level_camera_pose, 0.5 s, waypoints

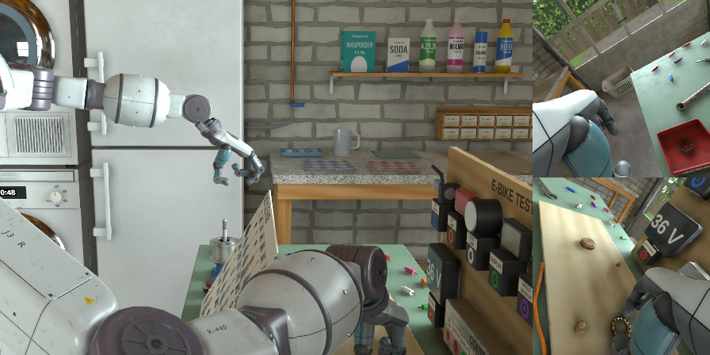R 203 570 1030, 0 100 -1, 70 1 71, 16, tips 24 31 134, 26 82 136, 9 54 84. L -81 411 1806, 0 100 0, -98 0 -21, 28, tips 24 -25 133, 24 -92 135, 9 -55 92. Base. Camera 584, 0 21 98, 100 -1 0
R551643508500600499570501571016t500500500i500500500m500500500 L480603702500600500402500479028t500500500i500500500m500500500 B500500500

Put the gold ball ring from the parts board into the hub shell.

R551625508500600499570501571001t500506497i501493497m500501496 Li500501500
